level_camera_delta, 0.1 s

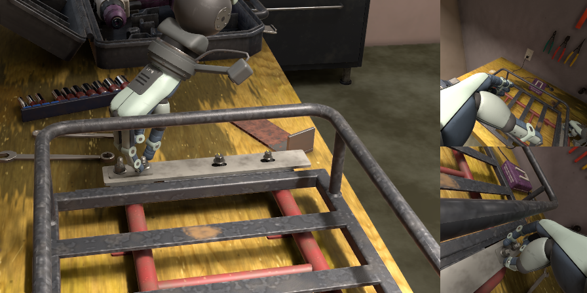R -85 479 789, 0 100 0, -81 0 -59, 5, tips 4 27 104, 23 51 105, 6 38 58, -8 36 51. L 242 118 584, -71 53 46, 44 -17 88, 81, tips 13 10 103, 18 -89 104, 3 -89 105, -11 -90 102. Camera 1470, 1 50 86, 100 -2 0

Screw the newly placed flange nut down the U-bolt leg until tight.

R500500500500500500495t503509500i498492499m500500500r500500499 L500500500500500500500
